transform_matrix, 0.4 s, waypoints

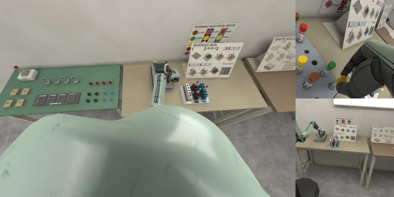R 636 84 110, 0 0 -100, 80 -60 1, 5, tips 20 39 149, 21 73 150, 8 53 90, -13 49 80. Base. Camera 86 27 853, 39 19 -90, 44 -90 0
matrix: 0.603 0.798 0.004 0.636 0.798 -0.603 -0.003 0.084 0.000 0.005 -1.000 0.110; gripper: 0.005; thumb: 0.020 0.039 0.149; index: 0.021 0.073 0.150; middle: 0.008 0.053 0.090; ring: -0.013 0.049 0.080
base: 0.000 0.000 0.000

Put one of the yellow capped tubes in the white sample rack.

matrix: 0.603 0.798 0.004 0.636 0.798 -0.603 -0.003 0.085 0.000 0.005 -1.000 0.125; gripper: 0.000; thumb: 0.020 0.041 0.148; index: 0.021 0.071 0.149; middle: 0.008 0.053 0.085; ring: -0.013 0.049 0.076
